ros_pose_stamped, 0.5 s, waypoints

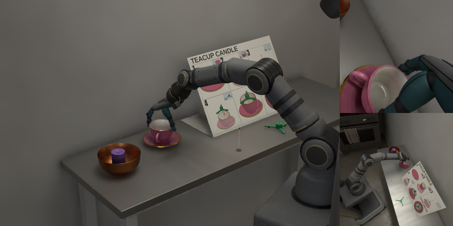R 649 -26 66, 1 0 -100, 99 12 1, 81, tips 13 -14 102, 18 83 105, 3 83 105. Base. Camera -409 1404 940, 53 -74 -42, -82 -57 -2
pose: {position: {x: 0.6485, y: -0.0259, z: 0.0664}, orientation: {x: 0.664, y: 0.748, z: 0.000, w: 0.004}}
gripper: {position: 0.0806}
thumb: {thumb_x: 0.0130, thumb_y: -0.0139, thumb_z: 0.1020}
index: {index_x: 0.0176, index_y: 0.0831, index_z: 0.1050}
middle: {middle_x: 0.0032, middle_y: 0.0833, middle_z: 0.1053}
base: {forward: 0.0000, left: 0.0000, turn_left: 0.000}

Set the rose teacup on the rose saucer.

pose: {position: {x: 0.6478, y: -0.0253, z: 0.1036}, orientation: {x: 0.664, y: 0.748, z: 0.000, w: 0.003}}
thumb: {thumb_x: 0.0130, thumb_y: -0.0236, thumb_z: 0.0954}
index: {index_x: 0.0182, index_y: 0.0987, index_z: 0.0978}
middle: {middle_x: 0.0032, middle_y: 0.0984, middle_z: 0.0994}
base: {forward: 0.0001, left: 0.0001, turn_left: 0.000}
